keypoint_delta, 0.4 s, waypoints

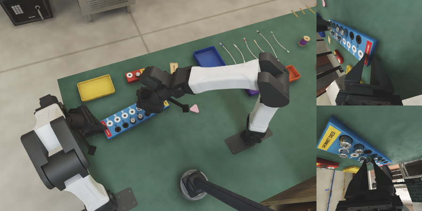R 13 815 374, -55 84 -2, 5 0 -100, 18. L -162 848 302, 57 74 35, -63 67 -39, 19. Camera 870, 5 90 44, 100 -6 0

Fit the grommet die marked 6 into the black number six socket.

R499504499501501491500501511 L500500500503497502497503498
